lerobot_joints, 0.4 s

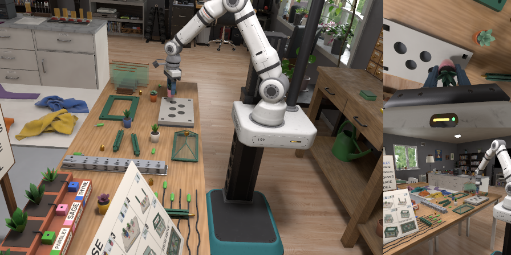R joints 116 29 109 0 41 -51, -164 -450 101, 0 -1 -100, -91 -42 1, 38. Torso joints 534. Base. Camera 1294 -432 733, -86 6 -50, 3 100 8
{"j1.pos": 116.4, "j2.pos": 29.1, "j3.pos": 109.3, "j4.pos": 0.1, "j5.pos": 41.1, "j6.pos": -51.3, "grip.pos": 35, "t1.pos": 533.9, "forward.pos": 0.0, "left.pos": 0.0, "turn_left.pos": 0.0}

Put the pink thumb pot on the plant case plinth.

{"j1.pos": 118.2, "j2.pos": 30.7, "j3.pos": 111.6, "j4.pos": 0.1, "j5.pos": 37.3, "j6.pos": -50.1, "grip.pos": 26, "t1.pos": 533.9, "forward.pos": 0.0, "left.pos": 0.0, "turn_left.pos": 0.0}
